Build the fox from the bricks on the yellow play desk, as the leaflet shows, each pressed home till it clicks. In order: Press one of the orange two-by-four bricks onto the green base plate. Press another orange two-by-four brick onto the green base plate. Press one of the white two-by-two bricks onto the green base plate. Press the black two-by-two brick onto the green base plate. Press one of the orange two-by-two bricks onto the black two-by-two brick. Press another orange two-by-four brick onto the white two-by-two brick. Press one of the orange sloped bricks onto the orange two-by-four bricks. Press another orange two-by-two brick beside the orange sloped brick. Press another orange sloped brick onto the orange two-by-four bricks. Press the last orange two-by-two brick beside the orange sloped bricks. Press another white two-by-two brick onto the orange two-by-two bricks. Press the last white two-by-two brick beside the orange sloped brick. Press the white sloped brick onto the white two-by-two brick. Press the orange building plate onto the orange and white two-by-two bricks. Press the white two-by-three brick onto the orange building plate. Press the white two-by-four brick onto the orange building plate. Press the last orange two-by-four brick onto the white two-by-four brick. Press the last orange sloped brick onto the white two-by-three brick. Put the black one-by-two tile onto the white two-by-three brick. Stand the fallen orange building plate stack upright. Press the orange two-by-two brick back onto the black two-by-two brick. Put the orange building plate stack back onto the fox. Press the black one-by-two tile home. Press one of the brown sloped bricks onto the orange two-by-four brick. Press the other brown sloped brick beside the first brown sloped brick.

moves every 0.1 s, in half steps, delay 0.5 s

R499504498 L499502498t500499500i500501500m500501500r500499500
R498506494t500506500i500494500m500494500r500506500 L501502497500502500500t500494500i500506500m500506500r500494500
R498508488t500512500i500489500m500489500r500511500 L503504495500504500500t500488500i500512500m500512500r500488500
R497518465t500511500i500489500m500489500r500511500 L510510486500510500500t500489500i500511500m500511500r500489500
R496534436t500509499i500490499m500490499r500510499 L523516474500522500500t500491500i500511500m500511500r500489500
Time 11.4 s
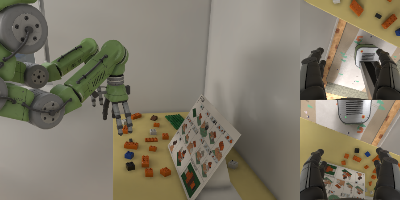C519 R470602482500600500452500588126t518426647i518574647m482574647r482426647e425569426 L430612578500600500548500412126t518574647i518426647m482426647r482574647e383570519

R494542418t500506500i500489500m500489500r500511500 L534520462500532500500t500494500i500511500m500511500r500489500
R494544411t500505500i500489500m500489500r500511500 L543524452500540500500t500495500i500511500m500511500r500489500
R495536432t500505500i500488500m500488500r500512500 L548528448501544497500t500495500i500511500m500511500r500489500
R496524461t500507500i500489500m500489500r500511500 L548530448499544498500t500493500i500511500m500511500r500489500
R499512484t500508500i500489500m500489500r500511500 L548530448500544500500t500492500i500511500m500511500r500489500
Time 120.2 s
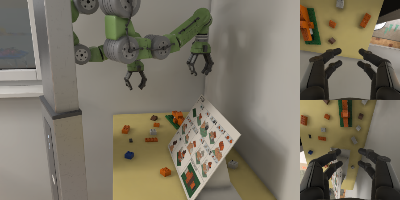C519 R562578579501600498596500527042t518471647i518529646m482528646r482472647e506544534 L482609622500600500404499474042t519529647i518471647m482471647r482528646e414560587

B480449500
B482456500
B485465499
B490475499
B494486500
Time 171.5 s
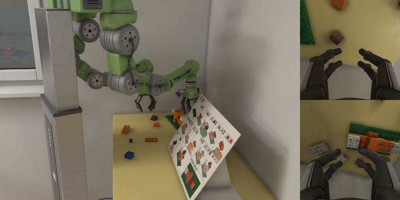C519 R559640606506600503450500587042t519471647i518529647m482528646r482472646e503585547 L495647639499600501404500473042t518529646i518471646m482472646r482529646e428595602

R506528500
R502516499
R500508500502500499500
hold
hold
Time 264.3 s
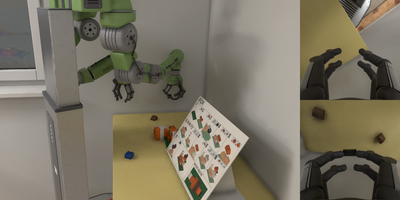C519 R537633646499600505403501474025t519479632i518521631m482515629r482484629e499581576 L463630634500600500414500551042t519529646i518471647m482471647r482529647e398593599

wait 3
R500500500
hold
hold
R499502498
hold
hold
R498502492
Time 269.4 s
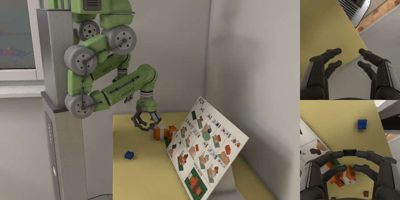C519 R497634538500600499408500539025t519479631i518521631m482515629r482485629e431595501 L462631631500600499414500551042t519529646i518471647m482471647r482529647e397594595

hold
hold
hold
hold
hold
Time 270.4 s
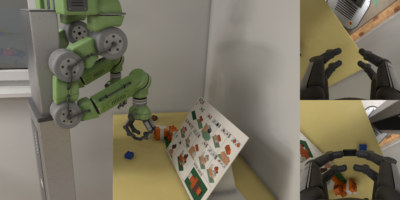C519 R490634516500600500408500539025t519479631i518521631m482515629r482485629e424594480 L455630610500600500414500551042t519529646i518471647m482471647r482529647e391594574

L505504496498492501500
L512504492494480502500
L519506487493466504500
L526506483490454503500
L532506481486446502500
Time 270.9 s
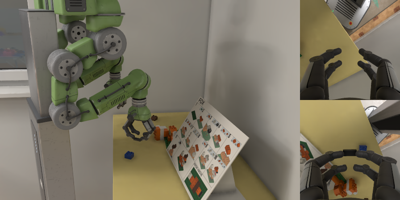C519 R490634515500600500408500539025t519479631i518521631m482515629r482485629e424595480 L455630609500600500414500551042t519529646i518471647m482471647r482529647e391594574

L536504480486442502500e525484513
L535504478485440501500e523492512
L533506479485440499500e515494506
L533506479486440496500e509498503
L533504479485440494500e503502501
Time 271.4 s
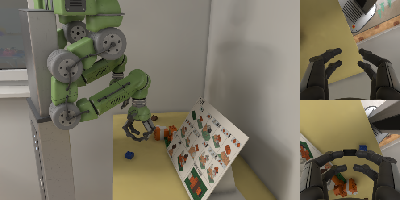C519 R489634515500600500408500539025t519479631i518521631m482515629r482485629e424595480 L459630606498600495404500528042t519529646i518471647m482471647r482529647e394591576

Re502492499 L533504479485440492500e497510499
Re502488499 L532506477487440492500e493516498
Re500486500 L532506477489442491500e487522498
Re499488498 L532506477490442489500e483526499
L532504477490440489500e479522500
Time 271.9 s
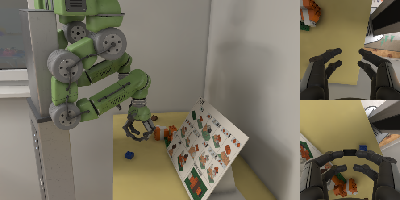C519 R490634515500600500408500539025t519479631i518521631m482515629r482485629e424595480 L469631600505598482404499473042t519529646i518471647m482471647r482529647e399591579

Re502494499 L532504477492440488500e476522504
Re502488499 L534504474493442485500e472522511
L534504474495442485500e470510518
L532506475495442485500e475502527
L534506474497442484500e485502537
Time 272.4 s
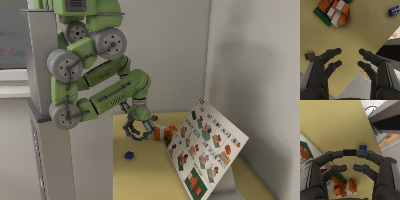C519 R490634515500600500408500539025t519479631i518521631m482515629r482485629e424594480 L479631593524595478434500425042t519529646i518471647m482471647r482529647e396598579

L535506472499442484500e503504543
L540512462501450483500
L545518450502460480500
L549526438504476480500
L552536433504488480500
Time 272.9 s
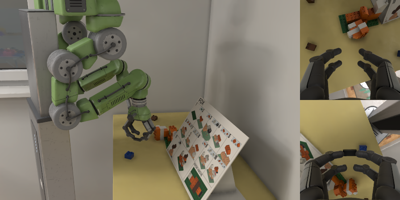C519 R489634515500600500408500539025t518479631i518521631m482515629r482485629e424595480 L489631587545589493484500401042t519529646i518471647m482471647r482529647e388603583

L539542445503496484500
L522542465501500491500
L508532487501500496500
L501518497
hold
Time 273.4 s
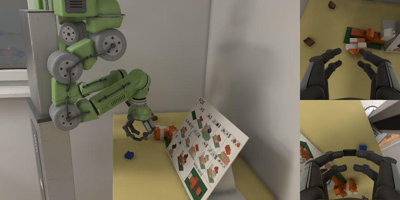C519 R489634515500600500408500539025t519479631i518521631m482515629r482485629e425595480 L501634576558580515524500403042t519529646i518471647m482471647r482529647e395606592

L501504502
hold
hold
hold
hold
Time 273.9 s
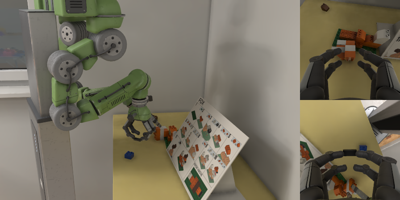C519 R490634515500600500408500539025t519479631i518521631m482515629r482485629e425595480 L507642567564575518527500404042t519529646i518471647m482471647r482529647e400609593

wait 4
L501502502
hold
L500502500
hold
hold
L502506499
L502512499
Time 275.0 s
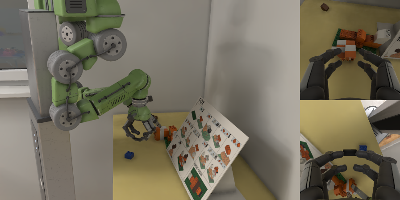C519 R490634515500600500408500539025t518479631i518521631m482515629r482485629e425595480 L507643568564575517526500404042t519529646i518471647m482471647r482529647e400609593

L499518498
L499522498500502500500
L500524500
L500524500
L500520500
L500514500
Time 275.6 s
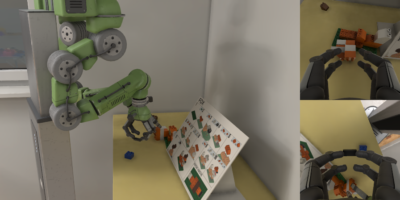C519 R490634515500600500408500539025t519479631i518521631m482515629r482485629e425595480 L507644567564575517526500404042t519529646i518471647m482471647r482529647e400609592

L500508500
hold
hold
Lt500497500i500503500m500504500r500496500
Lt500492500i500509500m500509500r500491500
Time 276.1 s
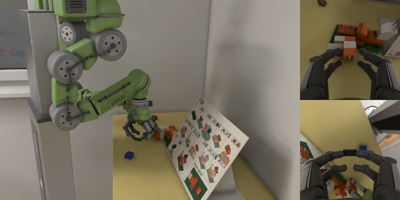C519 R490634515500600500408500539025t519479631i518521631m482515629r482485629e425595480 L507649567564575517526500403042t519529646i518471647m482471647r482529647e399610593

Lt500488500i500512500m500513500r500488500
Lt500496499i500506498m500507498r500493498
Lt500487495i500520492m500519492r500481492
Lt500476489i500535482m500531483r500468483
Lt500470484i500541476m500535478r500465478
Lt500471485m500524485r500476485
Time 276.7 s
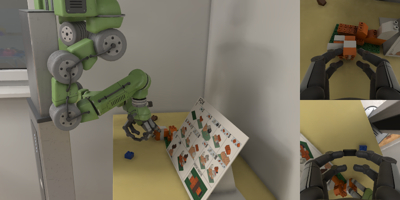C519 R490634515500600500408500539025t519479631i518521631m482515629r482485629e425595480 L507649567564575517526500403031t519523647i518476647m482476647r482523647e399610593

Lt500469485i500543476m500525485r500475485
hold
hold
hold
hold
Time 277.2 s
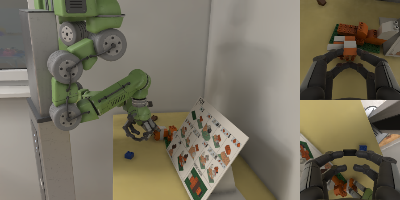C519 R490634515500600500408500539025t518479631i518521631m482515629r482485629e425595480 L507650567564575517526500403025t519520645i518479646m482495640r482505640e399610593

hold
L500500500
L500494500
L500482500
L501470502
L501460502
L499456503499504504500
L497466509497512511500
L496476514497520518500
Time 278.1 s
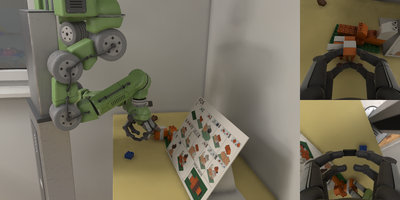C519 R490634515500600500408500539025t519479631i518521631m482515629r482485629e425595480 L507649567564575517526500403025t519519645i518479646m482495641r482505641e399610593

L495488518497530524500
L495494523497536528500
L493498523498538532500
L493500523502538533500
L495502523504540532500
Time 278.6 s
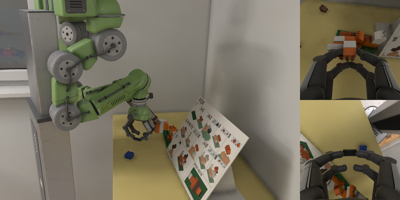C519 R490634515500600500408500539025t519479631i518521631m482515629r482485629e425595480 L507638568561578513521500402025t519519645i518479646m482495641r482505641e400608592

L494502521506540532500
L494502521508538531500e566478495
L492502521510538530500e566476497
L493500523514538529500
L494502521516538529500
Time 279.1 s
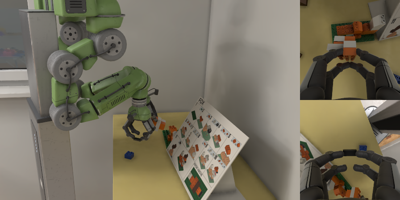C519 R490634515500600500408500539025t519479631i518521631m482515629r482485629e425595480 L504636573540592496489500401025t519519645i518479646m482495641r482505641e407605587

L494504519518538528500i500544475r500475484
L492502520521540527500
L492502520523540524500
L491504518522538522500
L491506518526538521500
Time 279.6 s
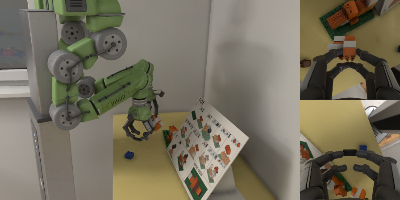C519 R490634515500600500408500539025t518479631i518521631m482515629r482485629e424595480 L501636579509599494453499412025t519519645i518479646m482495641r482505641e422601585

L490506520527538519500
L489504518526538517500
L489504518528540514500
L489504518529540512500
L487506519531538511500
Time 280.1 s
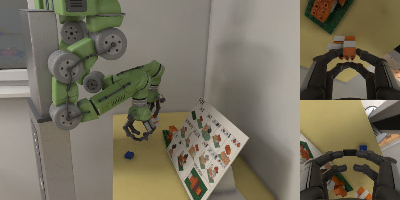C519 R490634515500600500408500539025t518479631i518521631m482515629r482485629e424595480 L499636585486598514424499435025t519519645i518479646m482495641r482505641e433594584

L487508519532538508500
L487508519531538505500
L489512518528534503500
L491518518526530502500
L494524513517520501500
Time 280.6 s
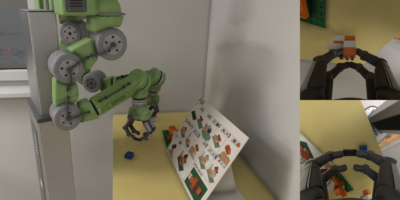C519 R490634515500600500408500539025t519479631i518521631m482515629r482485629e424595480 L496636591483588545406499467025t519519645i518479646m482495641r482505641e432593581

L496526508510512499500
L499520504
L501512502
L500508500
hold
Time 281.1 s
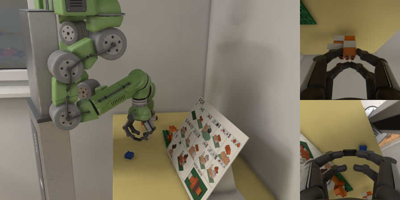C519 R490634515500600500408500539025t519479631i518521631m482515629r482485629e424595480 L493638596498571571400498499025t519519645i518479646m482495641r482505641e424605581

hold
hold
hold
hold
hold
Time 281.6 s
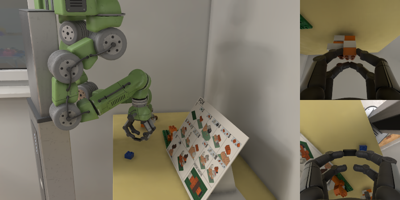C519 R490634515500600500408500539025t519479631i518521631m482515629r482485629e424595480 L493641597502567574400499504025t519519645i518479646m482495641r482505641e421608582

L501506502
L500510500503500501500
L500512500
L500514500504500501500
L500514500
L500512500t499477490i501535483m500520488r500480488
Lt500492497i500513496m500507497r500493497
Lt500501500i500500501m500500501r500501500
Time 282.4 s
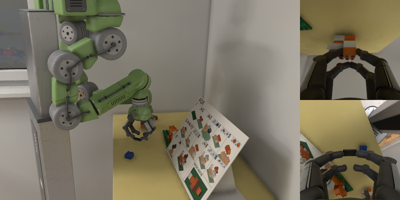C519 R490634515500600500408500539025t519479631i518521631m482515629r482485629e424595480 L493642597502567574400498504025t519519645i518479646m482495641r482505641e422608582

Li500499500m500499500
Lt500501500i500498500m500499500r500501500
Lt500501499i500498499m500498499r500501499
Lt500505500i500495500m500492501r500508501
Lt500509500i500492500m500483503r500517503
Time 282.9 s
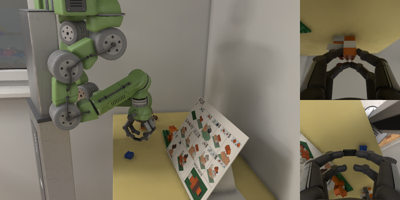C519 R490634515500600500408500539025t519479631i518521631m482515629r482485629e424595480 L493644596502566576400498504026t519521646i518478646m482494641r482505641e422608581

Lt500507501i500494500m500482504r500518504
Lt500503500i500498500m500486503r500514503
Lm500492502r500508502
Lt500499500r500505501
Lt500500501
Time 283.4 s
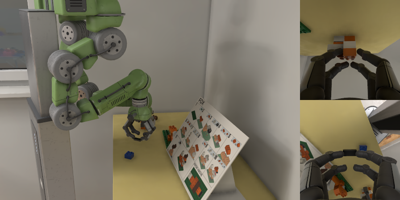C519 R490634515500600500408500539025t519479631i518521631m482515629r482485629e424595480 L493644596502566575400498504036t519525646i518474646m482488642r482511642e422608581

Lm500499500
hold
hold
hold
hold
L500500500
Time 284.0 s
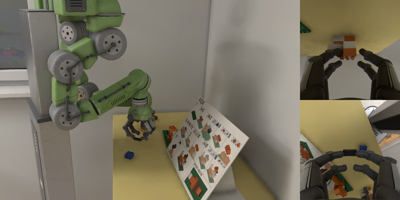C519 R490634515500600500408500539025t519479631i518521631m482515629r482485629e424595480 L493644596502566576400498504044t519530647i518470646m482471646r482529646e422608581

L499494498
L502480493
L508466487496500499500
L524466482485498501500
L541474478473496500500t500497499i500502500m500502500r500498500
L558484477465494501500t500494499i500505500m500504500r500496500
L566494476458494501500t500495500m500504500
L570500475454496500500t500496500i500505500m500504500r500496500
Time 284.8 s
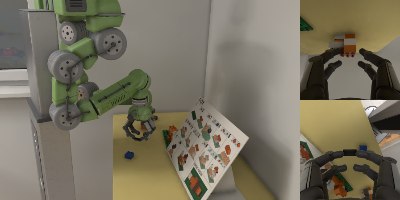C519 R490634515500600500408500539025t519479631i518521631m482515629r482485629e424595480 L493641595502566575400498504044t519530647i518470646m482470646r482530646e422607581

L572502475453496498500t500496500i500504500m500504500r500496500
L572502475453494497500t500496500i500504500m500504500r500496500
L570504475453494497500t500496500i500504500m500504500r500496500
L566508476456494495500t500496500i500504500m500504500r500496500
L558512479461496496500t500496500i500504500m500504500r500496500
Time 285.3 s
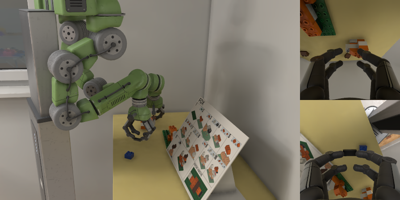C519 R490634515500600500408500539025t519479631i518521631m482515629r482485629e424595480 L507636588498585552400498501035t519525646i518474646m482474646r482526646e434601578

L541522484472496497500t500496500i500504500m500504500r500496500
L525528492482498497500t500496500i500504500m500504500r500496500
L511526496491500497500t500496500i500504500m500504500r500496500
L501516497t500496500i500504500m500504500r500496500
Lt500496500i500504500m500504500r500496500e497472499
